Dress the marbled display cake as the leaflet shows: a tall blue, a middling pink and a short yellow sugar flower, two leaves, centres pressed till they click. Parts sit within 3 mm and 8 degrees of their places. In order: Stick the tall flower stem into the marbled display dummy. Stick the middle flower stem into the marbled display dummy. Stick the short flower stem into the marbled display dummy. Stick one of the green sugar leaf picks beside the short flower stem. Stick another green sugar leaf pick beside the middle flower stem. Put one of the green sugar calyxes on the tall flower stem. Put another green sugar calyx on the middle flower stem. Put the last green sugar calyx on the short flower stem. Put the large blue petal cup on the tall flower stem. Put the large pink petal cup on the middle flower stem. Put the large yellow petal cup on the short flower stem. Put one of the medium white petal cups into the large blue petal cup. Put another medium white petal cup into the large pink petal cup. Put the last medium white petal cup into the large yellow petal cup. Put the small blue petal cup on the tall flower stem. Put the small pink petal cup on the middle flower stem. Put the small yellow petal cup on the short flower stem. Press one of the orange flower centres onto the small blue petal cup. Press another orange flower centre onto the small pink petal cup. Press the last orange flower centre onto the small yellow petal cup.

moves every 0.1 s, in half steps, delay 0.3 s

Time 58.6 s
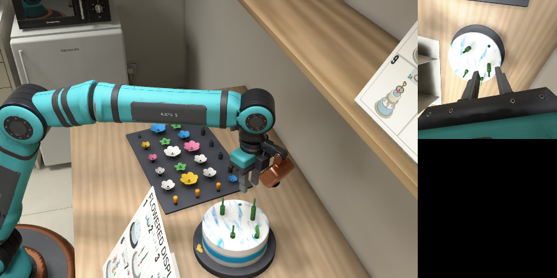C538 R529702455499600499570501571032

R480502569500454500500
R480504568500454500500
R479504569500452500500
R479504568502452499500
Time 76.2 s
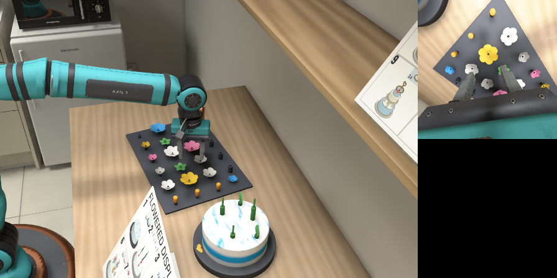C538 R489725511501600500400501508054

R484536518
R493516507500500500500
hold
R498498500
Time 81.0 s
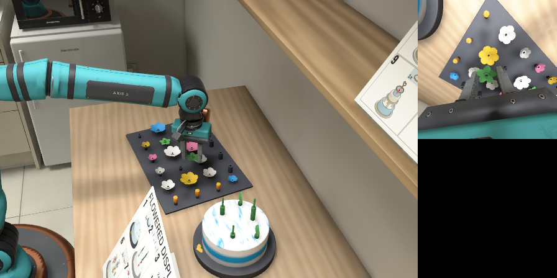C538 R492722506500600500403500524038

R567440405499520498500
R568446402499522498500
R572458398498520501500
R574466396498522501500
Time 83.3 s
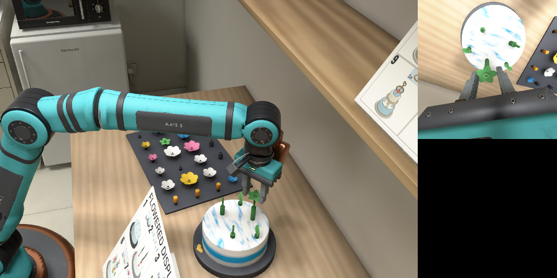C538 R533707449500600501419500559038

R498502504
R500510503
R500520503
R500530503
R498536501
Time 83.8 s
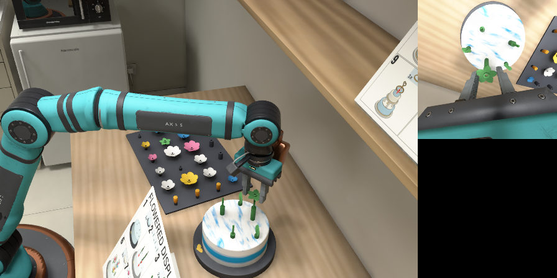C538 R533707450500600501419500559038

R497538502
R498534501
R498526501
R498516501
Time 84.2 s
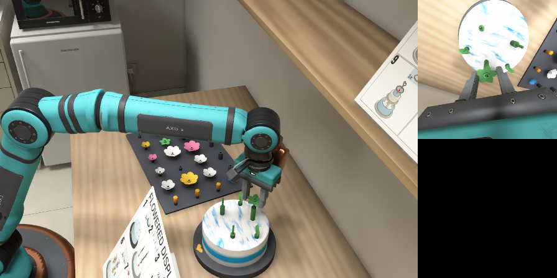C538 R533711450500600501419500559038

R498506501500500500508
hold
hold
hold
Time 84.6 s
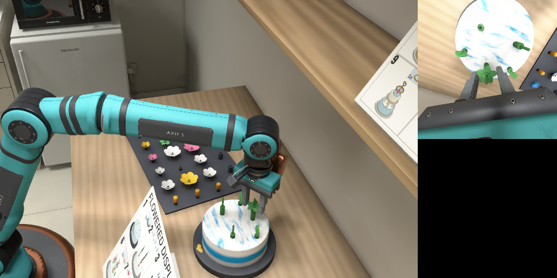C538 R533717450500600501419500559038

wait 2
R497470502
R495442504499500498508
R488420514
R478418531
R460434561500494500500
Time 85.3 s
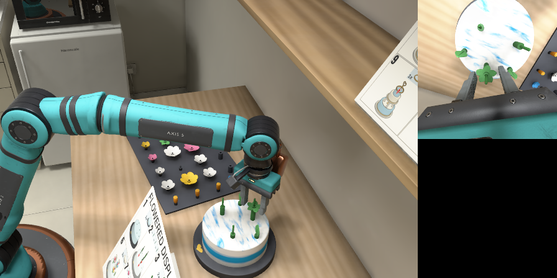C538 R533717450500600501419499559046

R444454586500488500500
R430474605500482500500
R423488614500480500500
R423500617500480500500
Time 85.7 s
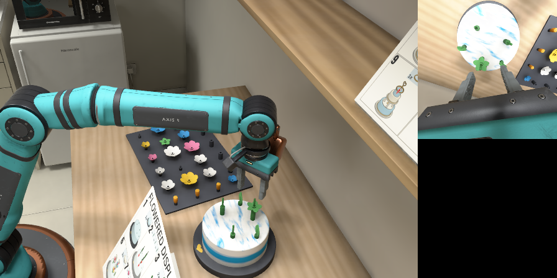C538 R531704454501600500419500559054

R423508617500480500500
R423514615501480502500
R422520614501480502500
R423530611501480502500
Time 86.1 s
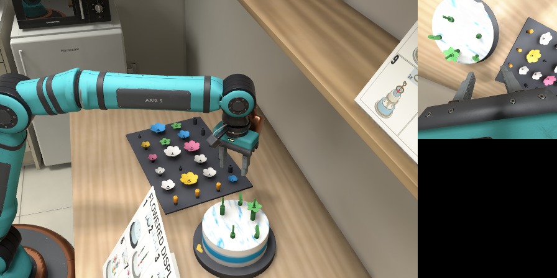C538 R519701472501600500413501549054

R425538611500480500500
R427544609502480499500
R428548607502480499500
R429548606502480499500
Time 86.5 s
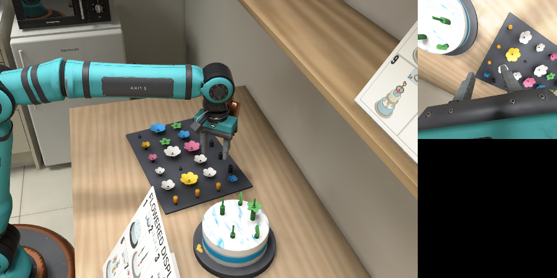C538 R506705491500600500408500539054

R429550605501480502500
R429550606501480502500
R428550605502480500500
R430552606502480500500
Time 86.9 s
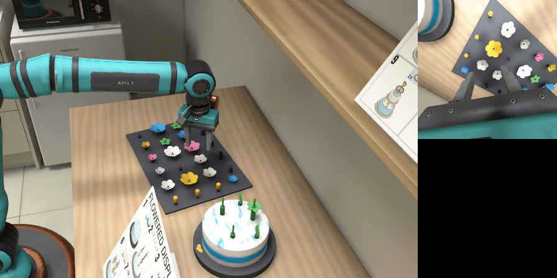C538 R494713510501600500404501528054

R429550606502480500500
R428550605502480502500
R429552604502482500500
R430556602502482500500
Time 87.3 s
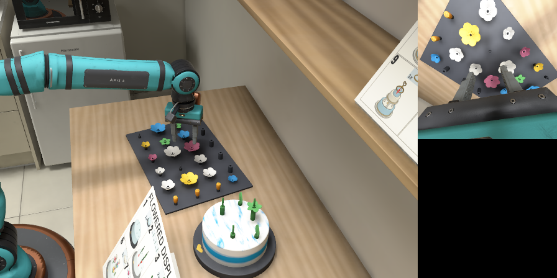C538 R483722528501600500401501516054

R437558595500484500500
R450556575
R465550549
R482532524502498500500
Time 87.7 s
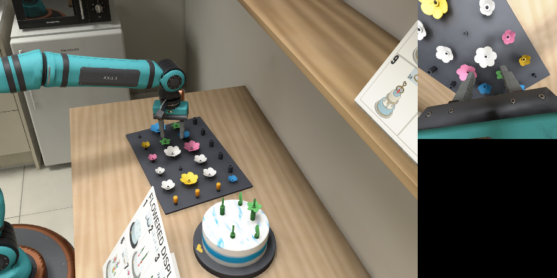C538 R471731546501600500400501505054

hold
hold
hold
hold
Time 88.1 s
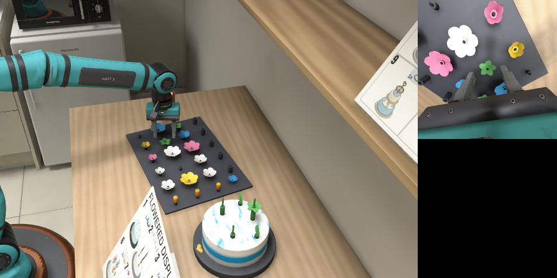C538 R464740556500600499400500500054

hold
hold
R500498496
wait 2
R498496496
hold
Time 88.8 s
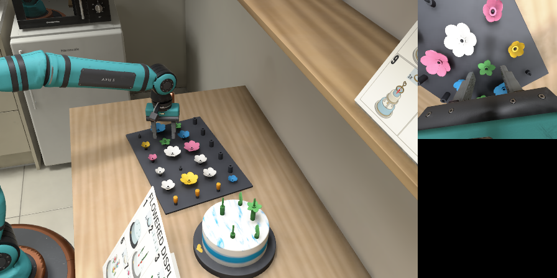C538 R464741556500600500400500500054

hold
R498508498500506500497
R498518496500510500500
R498526496500510500497
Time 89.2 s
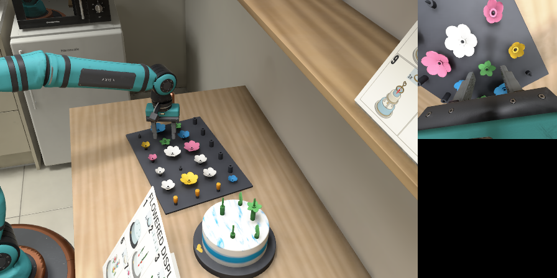C538 R464741556500600500400500500054

R498526496
R496522498
R498518498
hold
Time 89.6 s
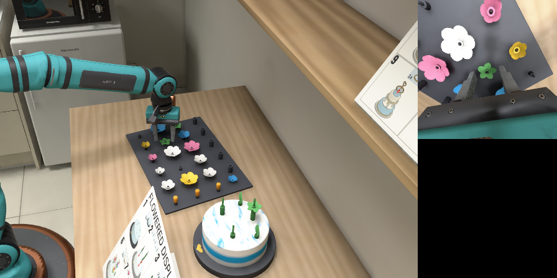C538 R464744556500600500400500505048

hold
R498498498500500500497
hold
R498498500500500500497
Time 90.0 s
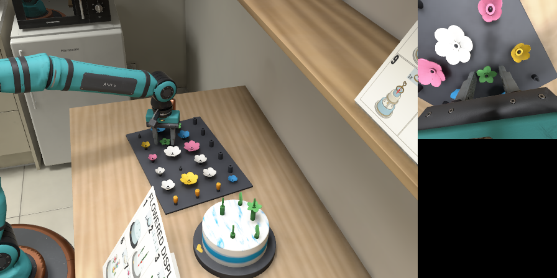C538 R464747556500600500400500505048

hold
R498498498500500500497
R498496498
R498496498500500500497
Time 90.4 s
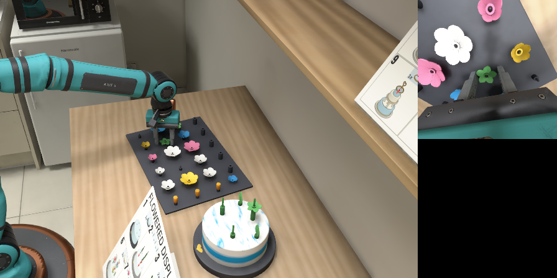C538 R464747556500600500400500505043

hold
hold
hold
hold
R500470496
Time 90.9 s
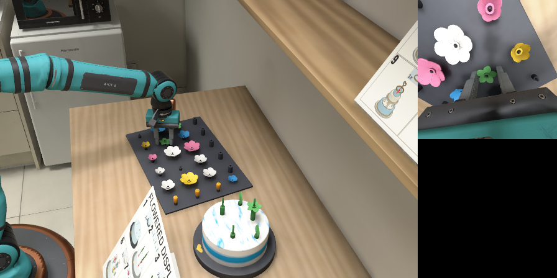C538 R464747556500600500400500505038

R502440492
R511412471502504500500
R521404447502506500500
R538412418500512500500
R547426399500516500500
R553436387500520500500
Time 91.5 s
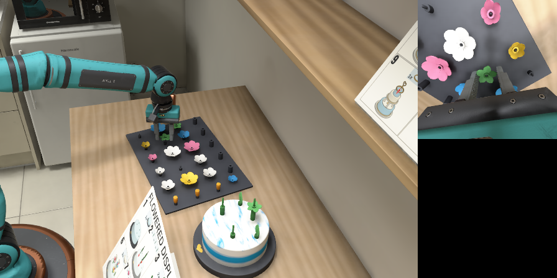C538 R464742555500600500400500505038

R554442382500522500500
R554444380500522500500
R555448379498520500500
R555448379498520498500
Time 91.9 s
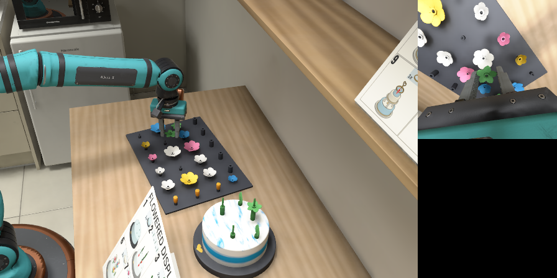C538 R472727540500600501401500514038

R556448378498520499500
R557448377498522499500
R557452377500522500500
R558458377500522500500
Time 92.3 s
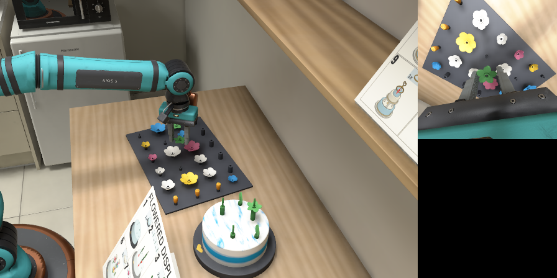C538 R481718520500600501403499526038

R559464376500520500500
R557472375497520499500
R558480374497520499500
R559488372497522499500
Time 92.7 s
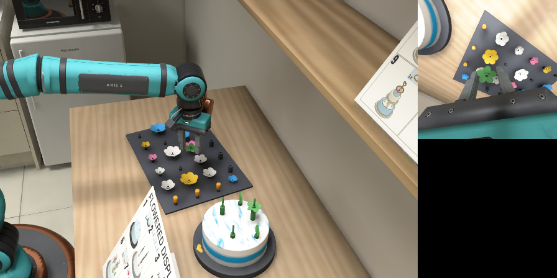C538 R491710499500600501407499538038

R560494372497522499500
R558502374498520501500
R554510381500518500500
R544520403500512500500
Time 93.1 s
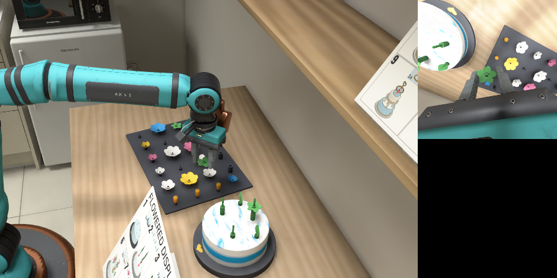C538 R501706478500600501413500549038

R531526431
R516522464
hold
hold
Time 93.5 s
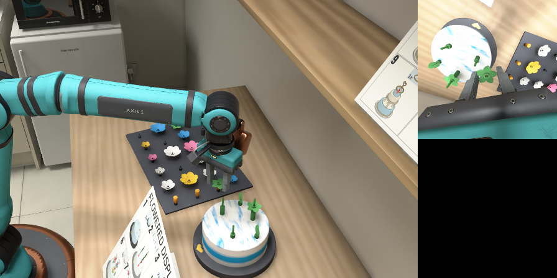C538 R511708458500600501418499558038

hold
hold
hold
R497498502
R496498505
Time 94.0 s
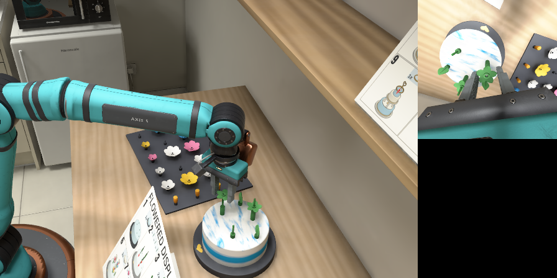C538 R513711453500600500419500558038

hold
hold
hold
hold
R497502500
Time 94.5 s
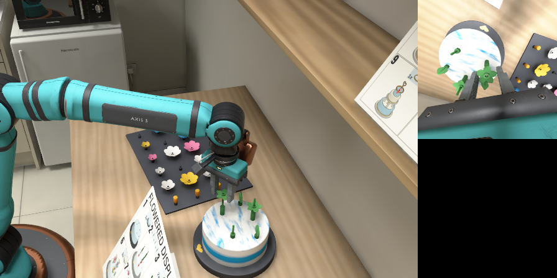C538 R513711454500600500419500558038

R497510500
R497520500
R498530501
R500536500
R498538501
R498534501
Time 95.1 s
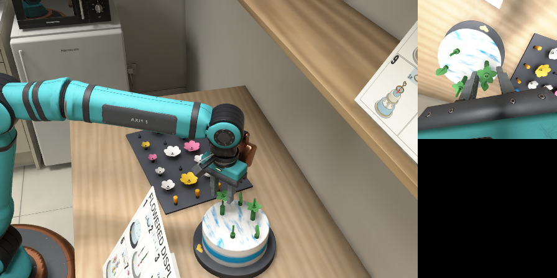C538 R513712454500600500419500558038

R498528501
R498516501
R498508501499500498508
hold
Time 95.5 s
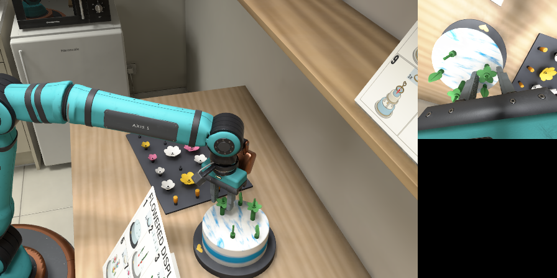C538 R513719454500600500419500558038

hold
hold
hold
hold
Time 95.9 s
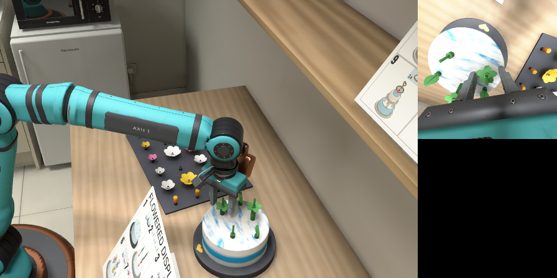C538 R513721454500600500419500558046

R497468500
R497440502500500500508
R491418519500502500500
R485418540
R475436575500508500500
R465456605500514500500
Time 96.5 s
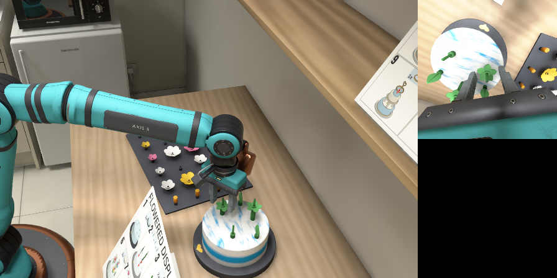C538 R513718454500600500419500558055

R459478625500518500500
R458492634500520500500
R456500635500520500500
R454508636501520502500
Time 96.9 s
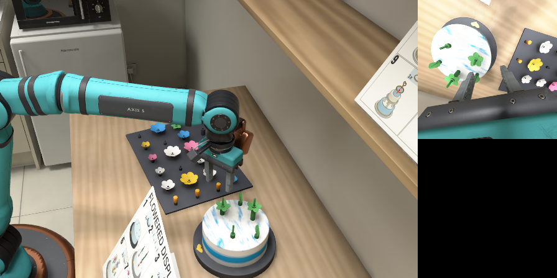C538 R510706464500600500421500562054

R456516634503518500500
R455520634503518500500
R456528632501518499500
R457534631500520500500
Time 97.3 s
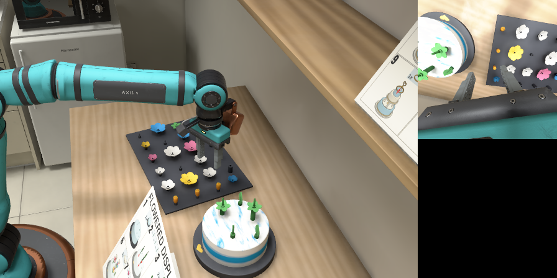C538 R504706483500600499428501569054

R458538628500520500500
R459540626502520501500
R459542627503520500500
R458542627503520500500
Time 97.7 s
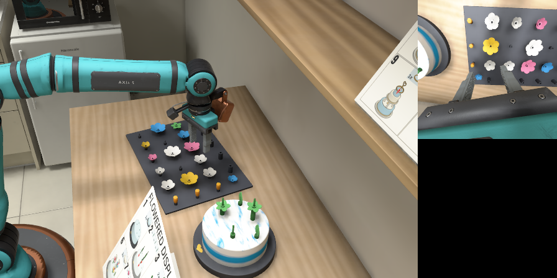C538 R496711509500600499437501578054

R457542628503520499500
R458542627502518501500
R458542626500518500500
R458544625500520500500
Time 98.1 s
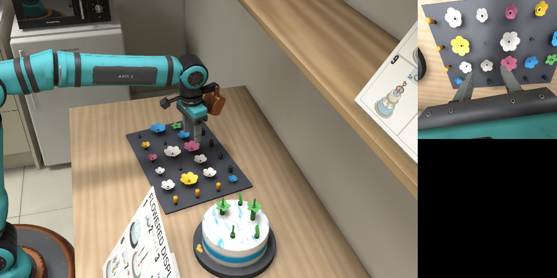C538 R490717527500600500445500584054

R457542626500520500500
R458542624503520499500
R461546623503518499500
R463550615502516501500
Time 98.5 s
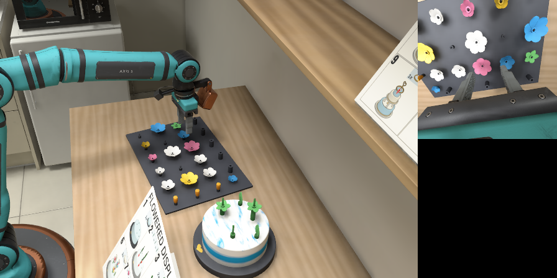C538 R483725549500600499455501589054

R469552591502512501500
R478546562
R488532530
hold
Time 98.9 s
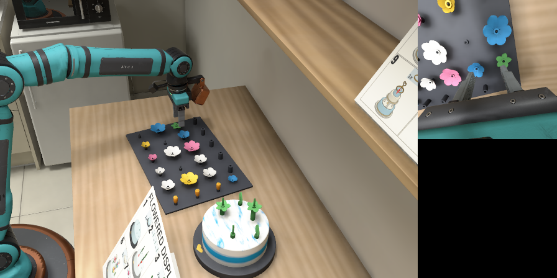C538 R476734573500600499466501594054

R497502501
hold
hold
hold
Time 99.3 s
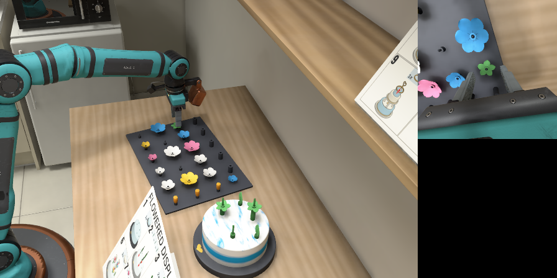C538 R473741581500600500469500595054

hold
R499496496
hold
R497496495
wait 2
R499498497
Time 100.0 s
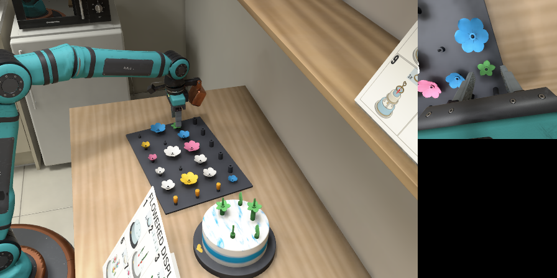C538 R473741581500600500469500595054

hold
R499504497500498500497
R498512499500496500500
R498522499
R498526499500498500497
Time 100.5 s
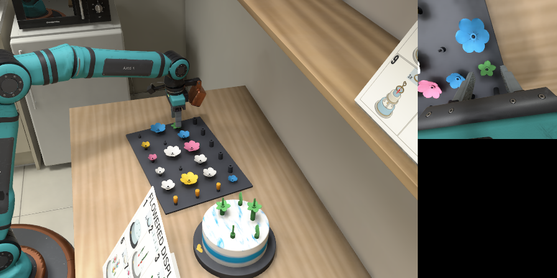C538 R473741581500600500469500595054

R498524499
R499520497
R499512497
R499506497
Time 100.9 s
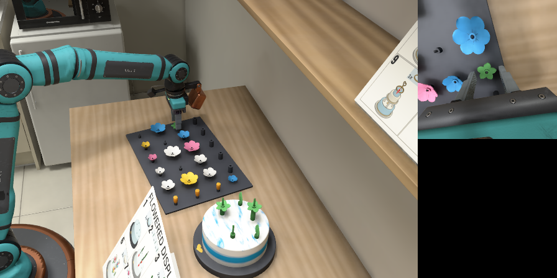C538 R473745581500600500468500595048

hold
R498498499500500500497
hold
R498496499500500500497
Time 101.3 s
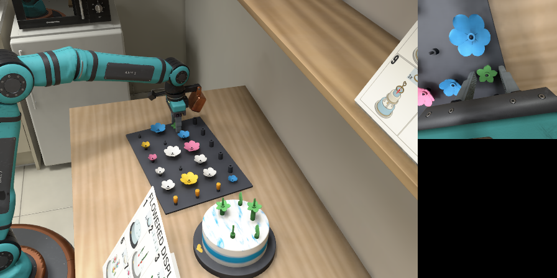C538 R473747581500600500468500595048

hold
R499496497501500498497
hold
R499498497500500500497
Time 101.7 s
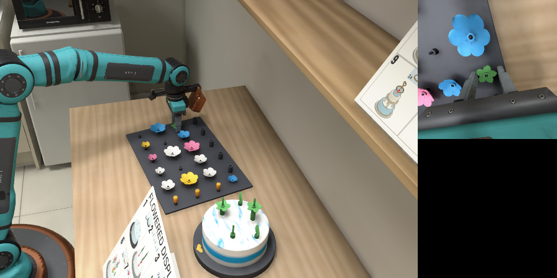C538 R473747581500600500468500595042

hold
hold
hold
hold
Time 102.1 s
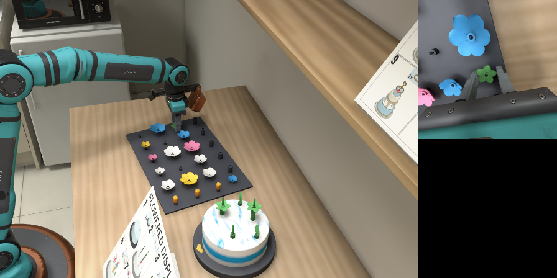C538 R473747581500600500468500595038

R499472497
R500444494
R505420474
R512414451501502498500
R524426419501508498500
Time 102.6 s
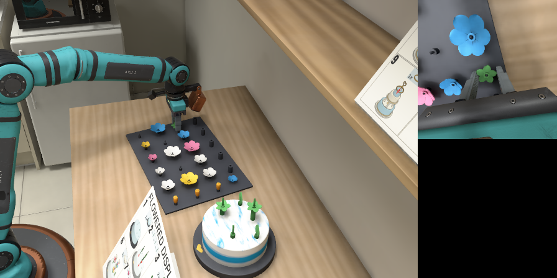C538 R473746581500600500468500595038

R531438397500514500500
R536454379500516500500
R538462374500516500500
R538466371500516500500
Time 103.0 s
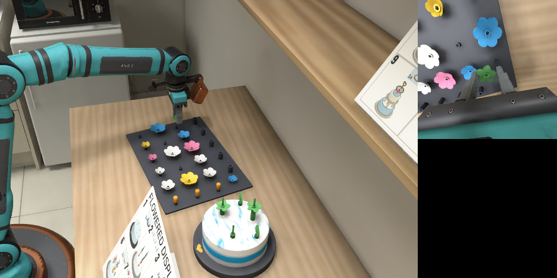C538 R476733572501600500470500595038

R539468372500518500500
R540468372500518500500
R538468371498518500500
R538468373498516500500
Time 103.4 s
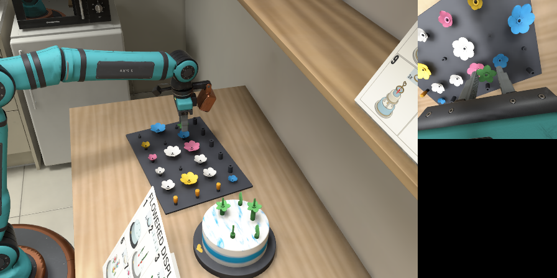C538 R482727551500600501479499598038

R539470372498516500500
R540470372500516500500
R539470371500518500500
R539468373498516500500
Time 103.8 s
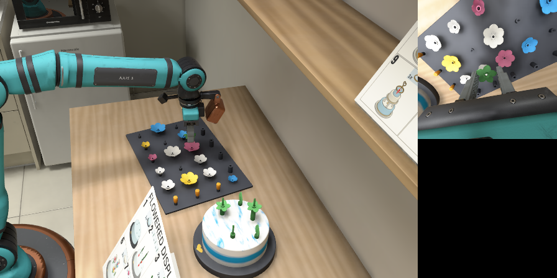C538 R489722530500600500489499599038

R538468372498516498500
R539468373498516498500
R538470372498518500500
R539472373498518500500
